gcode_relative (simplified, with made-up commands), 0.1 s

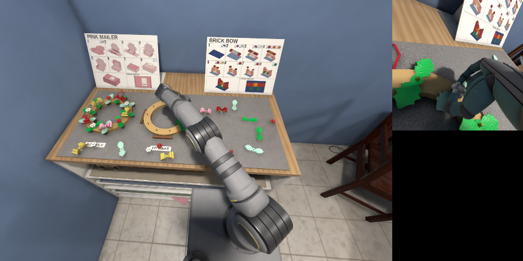R 610 269 885, 14 10 -98, 58 -81 0, 11, tips 14 23 90, 15 55 91, 5 38 53. Base. Camera 11 163 1502, 58 3 -81, 6 -100 0

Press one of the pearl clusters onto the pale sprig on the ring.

G91 G1 X0.2 Y0.1 Z1.8 A0.0 B0.0 C0.0 S0.0
M100 (thumb) -0.7 -3.9 1.1
M100 (index) -1.6 5.3 2.5
